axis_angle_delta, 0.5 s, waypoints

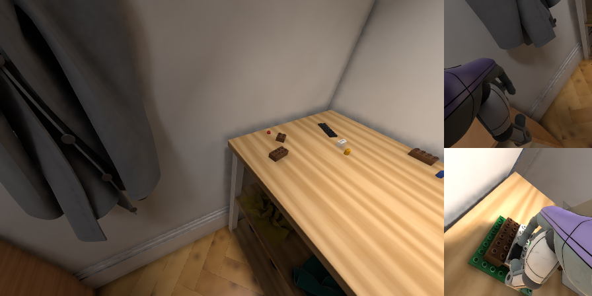R 310 -747 49, 0 0 -100, -89 -46 1, 16, tips 18 25 108, 18 66 109, 6 45 63, -10 43 56. L 121 450 103, 0 0 -100, -100 0 0, 23, tips 17 -20 106, 17 -74 107, 6 -43 74, -10 -40 66. Base. Head 0 40. Camera 213 0 394, 77 0 -64, 0 -100 0

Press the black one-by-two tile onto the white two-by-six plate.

right position: -0.2 0.1 -0.8; rotation: 1.00 0.00 0.00 0.5; gripper: 0.1; thumb: 0.0 0.7 -0.3; index: 0.1 -0.9 -0.4; middle: 0.0 0.0 0.0; ring: 0.0 -0.1 0.1
left gripper: 2.3; thumb: -0.1 -0.1 0.0; index: 0.0 0.1 0.0; middle: 0.0 0.0 0.0; ring: 0.0 0.0 -0.1
base: 0.0 0.0 0.0
